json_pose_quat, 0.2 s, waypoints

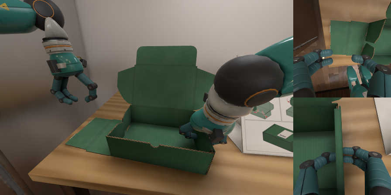R 473 -113 24, 45 -3 -89, -6 -100 0, 4, tips 0 -13 129, 12 8 130, -12 8 130. L 473 265 124, -1 -14 -99, -3 -99 14, 42, tips 0 30 129, 12 -29 131, -12 -29 130. Base. Head 8 23. Camera 200 13 271, 91 13 -39, 14 -99 0
{"right": {"position": [0.473, -0.113, 0.024], "rotation": [0.008, 0.972, -0.030, 0.232], "gripper": 0.004, "thumb": [0.000, -0.013, 0.129], "index": [0.012, 0.008, 0.130], "middle": [-0.012, 0.008, 0.130]}, "left": {"position": [0.473, 0.265, 0.124], "rotation": [0.071, 0.997, -0.015, -0.003], "gripper": 0.042, "thumb": [0.000, 0.030, 0.129], "index": [0.012, -0.029, 0.131], "middle": [-0.012, -0.029, 0.130]}, "base": [0.000, 0.000, 0.000], "head": [0.139, 0.401]}

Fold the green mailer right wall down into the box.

{"right": {"position": [0.478, -0.122, 0.024], "rotation": [-0.001, 0.973, -0.013, 0.231], "gripper": 0.000, "thumb": [0.000, 0.001, 0.119], "index": [0.012, -0.002, 0.123], "middle": [-0.012, -0.005, 0.123]}, "left": {"thumb": [0.000, 0.030, 0.130], "index": [0.012, -0.028, 0.131], "middle": [-0.012, -0.028, 0.130]}, "head": [0.137, 0.401]}
